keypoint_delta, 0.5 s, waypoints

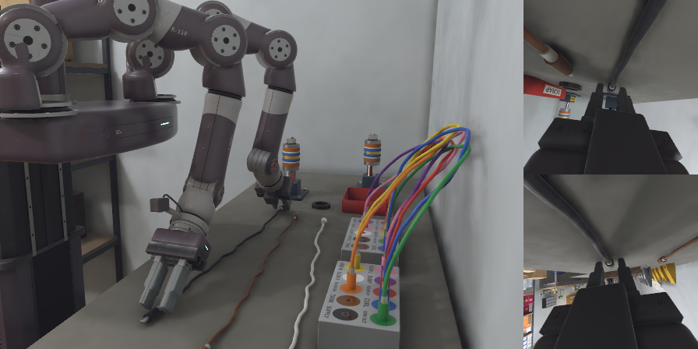R -167 354 706, -26 66 -70, 93 0 -35, 27. L 59 353 1317, 25 67 70, -94 -1 35, 27. Base. Camera 1257, 0 20 98, 100 0 0

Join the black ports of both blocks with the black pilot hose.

R496509491526500490476500509 L501509509526501489476500508 B500500500
